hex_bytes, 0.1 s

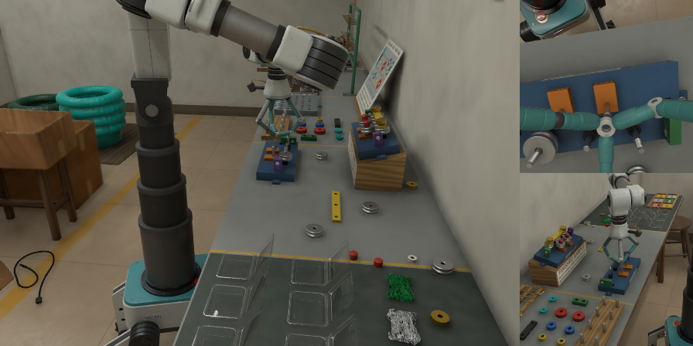R 53 482 1260, 0 100 0, 71 0 70, 13, tips 0 -14 166, 11 6 167, -11 6 167. Base. Camera 544, 0 42 91, 100 0 0

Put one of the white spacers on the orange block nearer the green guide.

800800800800800800FFC800800800800800800800800800800800800
